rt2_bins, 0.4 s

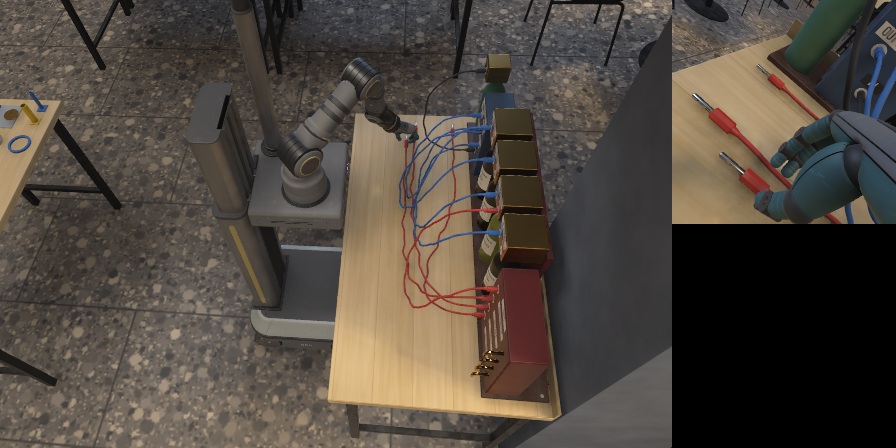R 364 342 45, -1 17 -99, 100 2 0, 24, tips 13 21 105, 18 57 106, 3 58 105. Base. Camera 296 -903 1476, -9 52 -85, 100 8 -5

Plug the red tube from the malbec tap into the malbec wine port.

0 131 130 111 128 128 128 178 128 128 128 128 128 128 128 128 128 128 128 128
